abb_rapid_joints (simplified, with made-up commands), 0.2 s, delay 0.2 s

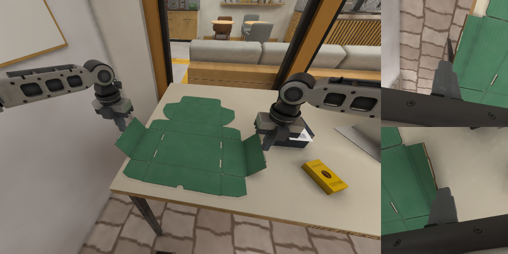R joints 94 48 -102 103 90 -81 60, 445 -215 74, 0 -1 -100, -9 -100 1, 0. L joints 90 52 -97 87 90 -84 30, 492 297 74, 0 1 -100, -9 -100 -1, 0. Torso joints 344. Base. Head 5 43. Camera 121 7 443, 73 6 -68, 9 -100 0
T_ROB_R: MoveAbsJ [94.3,48.0,-102.4,102.6,90.2,-81.0,59.7], v10, fine, tool0;
T_ROB_R: g_MoveTo 0.0;
T_ROB_L: MoveAbsJ [90.0,52.1,-96.8,87.5,89.9,-83.5,30.1], v10, fine, tool0;
T_ROB_L: g_MoveTo 0.0;
Set_torso [344.2];
Set_base [0.0,0.0,0.0];
Set_head [5.0,42.9];

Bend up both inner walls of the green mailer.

T_ROB_R: MoveAbsJ [93.2,49.3,-102.4,102.9,89.7,-79.7,58.5], v100, fine, tool0;
T_ROB_L: MoveAbsJ [88.7,52.7,-96.5,86.9,89.9,-82.5,28.8], v80, fine, tool0;
Set_base [0.0,0.1,0.0];
Set_head [4.9,42.9];
